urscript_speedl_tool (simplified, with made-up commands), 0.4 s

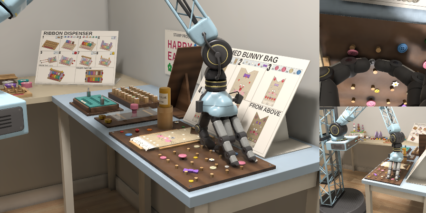R 158 422 1113, 2 100 -2, 53 -2 -85, 7, tips 0 -17 158, 30 117 164, 0 13 160, -30 116 164. Base. Camera 426, 0 26 97, 100 0 0

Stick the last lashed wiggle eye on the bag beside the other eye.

speedl(in_tool([-0.001, -0.001, -0.019, 0.00, 0.00, -0.01]), a=5)
rq_move(248)
set_thumb([0.000, 0.000, 0.000])
set_index([0.000, 0.000, 0.000])
set_middle([0.000, 0.000, 0.000])
set_ring([0.000, 0.000, 0.000])
set_base([0.000, 0.000, 0.000])
